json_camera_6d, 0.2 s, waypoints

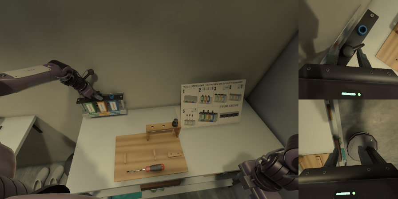R 342 318 494, 5 67 74, 11 73 -67, 50. L -305 -22 821, 37 39 84, 60 59 -54, 45. Base. Head 16 47. Camera 809, 0 -68 -73
{"right": {"position": [0.342, 0.318, 0.494], "rotation": [0.993, -0.113, 0.041, 0.110, 0.732, -0.672], "gripper": 0.050}, "left": {"position": [-0.305, -0.022, 0.821], "rotation": [0.706, -0.708, 0.018, 0.601, 0.586, -0.544], "gripper": 0.045}, "base": [0.000, 0.000, 0.000], "head": [0.280, 0.820]}

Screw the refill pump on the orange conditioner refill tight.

{"right": {"position": [0.342, 0.318, 0.494], "rotation": [0.993, -0.112, 0.041, 0.111, 0.732, -0.672], "gripper": 0.050}, "left": {"position": [-0.306, -0.023, 0.820], "rotation": [0.706, -0.708, 0.012, 0.601, 0.590, -0.539], "gripper": 0.049}, "base": [0.000, 0.000, 0.000], "head": [0.280, 0.820]}
